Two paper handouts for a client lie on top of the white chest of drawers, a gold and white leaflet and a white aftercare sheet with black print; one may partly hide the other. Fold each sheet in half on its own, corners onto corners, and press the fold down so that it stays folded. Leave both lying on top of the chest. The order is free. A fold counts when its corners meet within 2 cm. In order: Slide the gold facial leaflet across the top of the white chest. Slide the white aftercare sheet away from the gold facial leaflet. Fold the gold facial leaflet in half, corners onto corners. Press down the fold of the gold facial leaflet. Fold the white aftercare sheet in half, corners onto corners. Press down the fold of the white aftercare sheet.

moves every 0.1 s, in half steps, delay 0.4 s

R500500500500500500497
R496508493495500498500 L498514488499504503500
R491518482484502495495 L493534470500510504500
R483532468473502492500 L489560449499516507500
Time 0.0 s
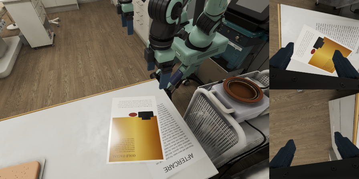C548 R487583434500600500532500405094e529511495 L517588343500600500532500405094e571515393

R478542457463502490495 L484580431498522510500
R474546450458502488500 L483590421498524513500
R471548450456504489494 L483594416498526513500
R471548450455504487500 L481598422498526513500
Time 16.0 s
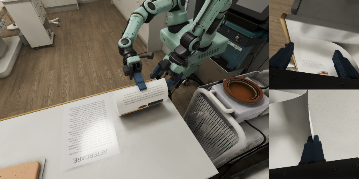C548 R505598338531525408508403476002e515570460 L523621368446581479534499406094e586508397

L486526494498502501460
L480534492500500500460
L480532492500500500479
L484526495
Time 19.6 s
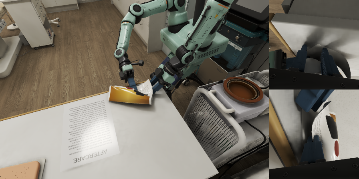C548 R496629363532532411508405469002e498579480 L515630366439578487520500402034e580516387

R503442492496498505500 L500514500502496499500
R504440486495498503500 L502514499502492499500
R507442478494500501500 L502514499504486498500
R509448470496500500500 L504514498504484498500
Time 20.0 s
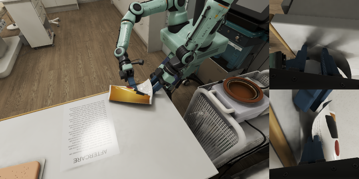C548 R496627363532533411508406468002e498577480 L515630366439578487519499402034e580516387

R509460470496500500500 L506514499504482498500
R506474477 L508514498504484498500
R502488487 L508514498503488496500
hold
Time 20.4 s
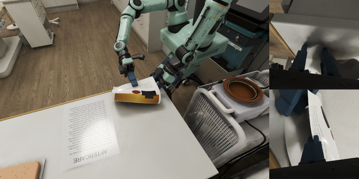C548 R497617361532531410510405471002e498571480 L515630366439578485523499403034e579516387

L507514501
hold
hold
hold
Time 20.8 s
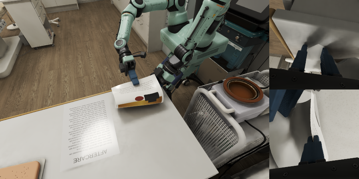C548 R498611357532529410510404473002e500569477 L514630365440578479532499405034e577516389

hold
R501502497
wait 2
L510504502
R498496496 L515494503
R502478490503500501500 L530486509
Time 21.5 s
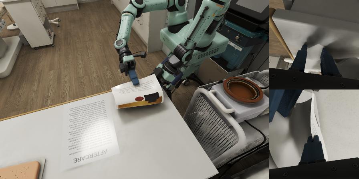C548 R498611357532529410510404473002e500569477 L514630365441578479532499405034e577516389

R505452484505500502500 L541476514502500499516
R509424477508500503500 L555470519
R508406480511502503500 L557464518500500500540
R503396494516502505500 L544464515500500500540
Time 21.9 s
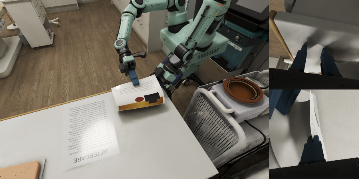C548 R498610356532530410510404472002e501568477 L517629366442579479533499405034e579514390

R497392511519500506500 L529468512500500500514
R491394525520500508500 L514480506
R488396533520500508500
R487402543519500506500
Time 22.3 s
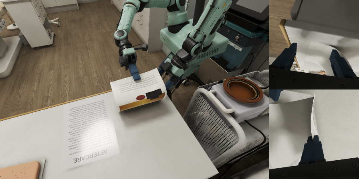C548 R500598353531535411511406467002e504560474 L525624369442579479533499405090e585510394

R483406554516500505500
R480414565513500502500
R475418569508500503500
R478430566508500503500
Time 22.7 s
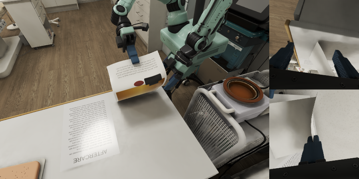C548 R498579357529546416515411456002e511543474 L528620370442579480532499405094e589506399

R483442554
R491466534
R495486516
hold
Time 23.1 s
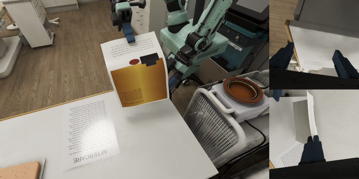C548 R494562370527553420517415450002e515529482 L528620370442579480533500405094e589506399

hold
hold
hold
hold
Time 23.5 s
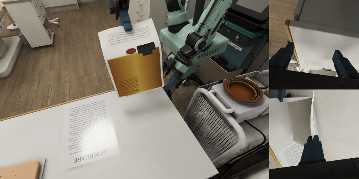C548 R492557374527554420517416449002e515527485 L528620370442579480533500405094e589506399

hold
hold
hold
hold
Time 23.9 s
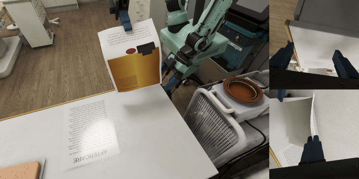C548 R492557374527554420517416449002e515527485 L528620370442579480533500405094e589506399

hold
hold
hold
hold
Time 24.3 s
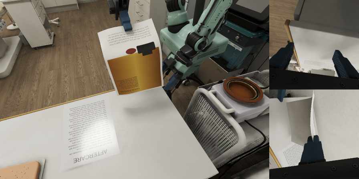C548 R492557374527554420517416449002e515527485 L528620370442579480533500405094e589506399

hold
R501512497
R503526494
R505540484503500501500
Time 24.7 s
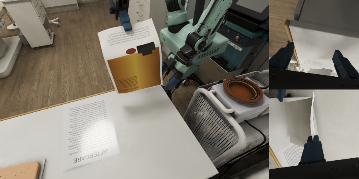C548 R492557374527554420517416449002e515527485 L528620370442579480533500405094e589506399

R508544473
R515544456500500500500
R519546442495500498500
R523552432486500496500
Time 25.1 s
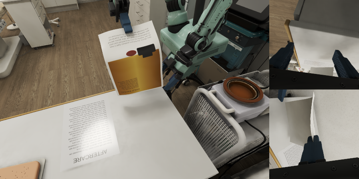C548 R493560374527554420517416449002e515527485 L528620370442579480533500405094e589506399

R524560424482500496500
R524572422480500492500
R525578419478500493500
R524586422476500492500
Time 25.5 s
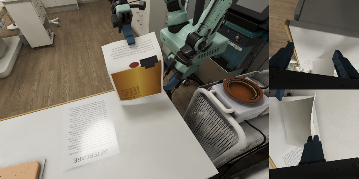C548 R495568366527553420517415450002e515532480 L528620370442579480533499405094e589506399

R524586426474502493500
R522582434476502492500
R518572443477502491500
R513556457483500493500
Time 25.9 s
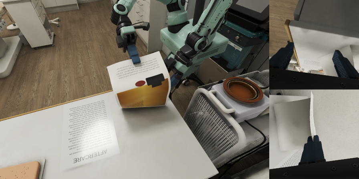C548 R500581352530542414514409460002e513544471 L528620370442579480533499405094e589506399

R507538471489500497500
R506518486
hold
hold
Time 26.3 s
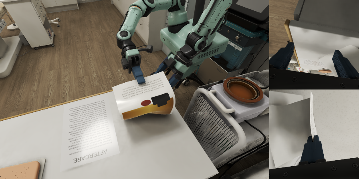C548 R504595340531528409509404474002e512563463 L528620370442579480533499405094e589506399

hold
hold
hold
hold
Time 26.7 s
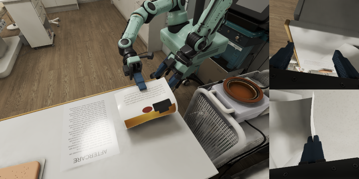C548 R505599338531525408508403477002e515571460 L528620370442579480533499405094e589506399

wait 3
R493480517504500500500
R489460535511500503500
R480434556516500505500 L500500500
R479424568522500507500
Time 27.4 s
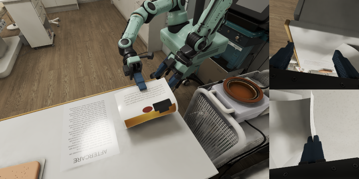C548 R505599338531525408508403477002e515571460 L528620370442579480533500405094e589506399

R473416573522498507500
R474414575522498507500
R473414573519498506500
R473414573517498507500
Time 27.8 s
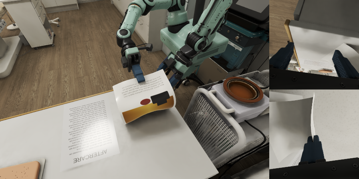C548 R503591344531531410510405470002e512561464 L528620370442579480533500405094e589506399

R472416576516498505500
R468426580516496505500
R459446589514494504500
R452468598511492503500
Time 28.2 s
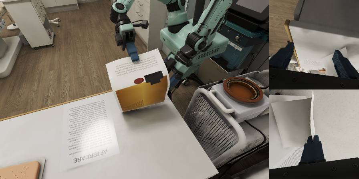C548 R498576357529543415514410459002e511543474 L528620370442579480533500405094e589506399

R447490605508492503500e486474559
R449496606505492502500
R454500594505492502500
R462502579505494502500
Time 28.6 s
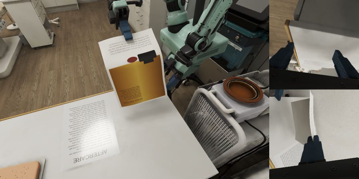C548 R491563372530552420518414452002e513532482 L528620370442579480533500405094e589506399

R476502549
R489502522503498501500
R498500505
hold
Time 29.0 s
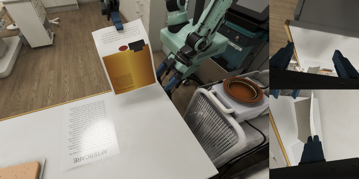C548 R482562389533555423522416449002e510528492 L528620370442579480533500405094e589506399

hold
hold
hold
hold
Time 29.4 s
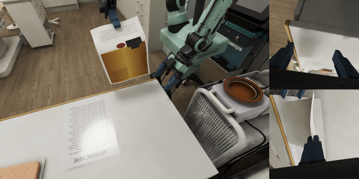C548 R480563394534556424523417448002e509528495 L528621370442579480533500405094e589506399

hold
hold
hold
hold
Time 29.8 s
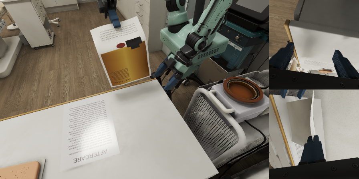C548 R480563394534556424523417449002e509528495 L528620370442579480533500405094e589506399

hold
hold
hold
hold
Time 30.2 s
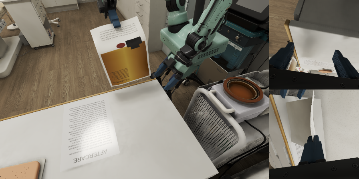C548 R480563394534556424523417449002e509528495 L528620370442579480533500405094e589506399

hold
hold
R504516486
R509532470
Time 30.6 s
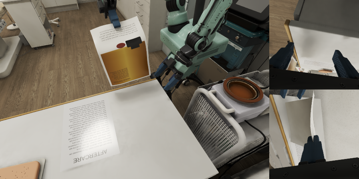C548 R480563394534556424523417449002e509528495 L528620370442579480533500405094e589506399

R519546450497500499500
R523550436495500498500
R529552426491502496500
R532558420488504495500
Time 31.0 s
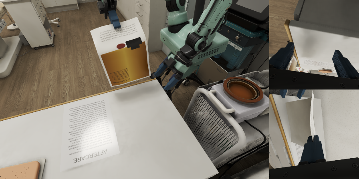C548 R480564393534556424523417449002e509528495 L528620370442579480533499405094e589506399

R537564415484506495500
R542568412480506492500
R544572411477506491500
R542574412475506491500
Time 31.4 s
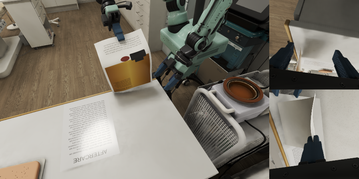C548 R485573382534553422521415451002e508533489 L528620370442579480533499405094e589506399

R540576418476506492500
R539574423477508491500
R534564432481508494500
R528552442486506494500
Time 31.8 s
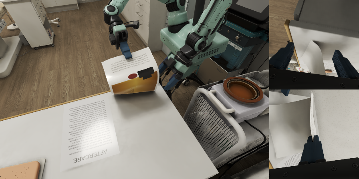C548 R492585366534542416515409461002e506543482 L528620370442579480533499405094e589506399

R519536458492504497500
R513524473
R506510486
hold
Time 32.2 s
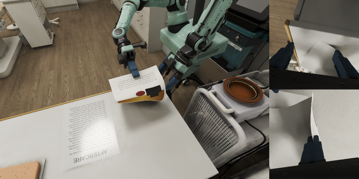C548 R499598353532529410510404473002e504558474 L528620370442579480533499405094e589506399

hold
hold
hold
hold
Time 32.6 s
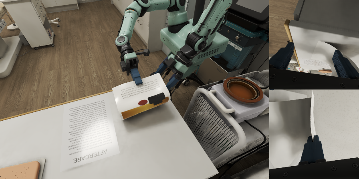C548 R501602348531526409509404475002e506565470 L528620370442579480533499405094e589506399

hold
L499496480497500508460
L497492461494500519460
L493494440492500524460
L489500436492502527480
L479508443493502522500
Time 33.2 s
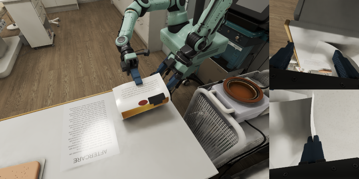C548 R501602348531526409509404475002e506565470 L528620370442579480532500405091e589506399

L474516459495500516500
L474526475
L481536485
L487538493
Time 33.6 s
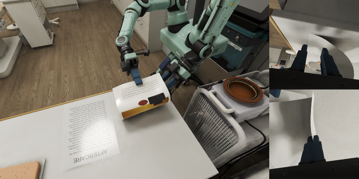C548 R501602348531526409509404475002e506565470 L526620360431569476532500405034e587509394

L495538498
L497532499
L498528501
L500518500
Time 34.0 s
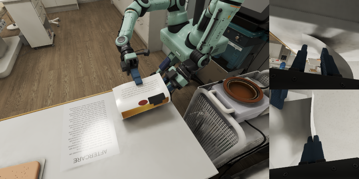C548 R501602348531527409509404475002e506565470 L522625355428565475532500405034e584515387

hold
R499502498
L501514502501500497500
hold
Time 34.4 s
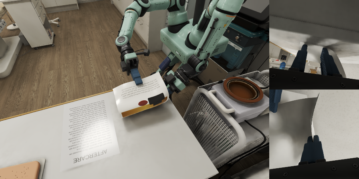C548 R502602348531526409509404475002e506565470 L522629355427564475532500405034e581520382

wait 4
R500504500 L503514501501496497500
R503506501 L503514501501490497500
R504508503 L503514501503486496500
R504508503 L505514502502484495500
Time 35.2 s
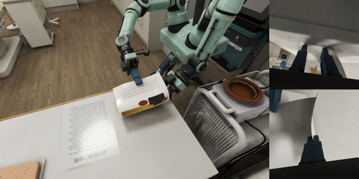C548 R502602348531526409509404475002e506565470 L522629355426563475532500405034e581520382

R504508503 L505514502502484495500
R504506503 L506514503502486495500
L505514502
R503502501
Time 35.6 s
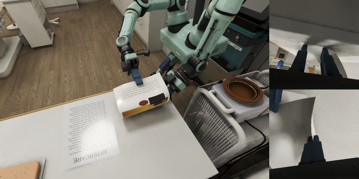C548 R502602348531526409509404475002e506565470 L522629355427562472536500407034e580520382

hold
hold
hold
hold
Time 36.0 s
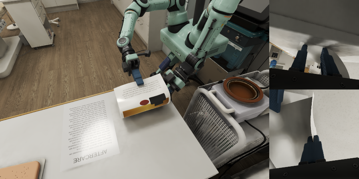C548 R503604349531526409509404475002e505566471 L522629355430563466544500410033e579520383

hold
R498502496
hold
hold
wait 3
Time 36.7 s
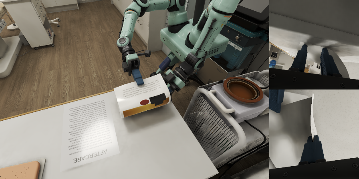C548 R503604349531526409509404475002e505566471 L522629355430563466544500410033e579520383

L505502504
L503488505501502497500
L500470504500510500500
L496458500497520506500
L486466496497528511500
L477484491496530514500
L477508490497522511500
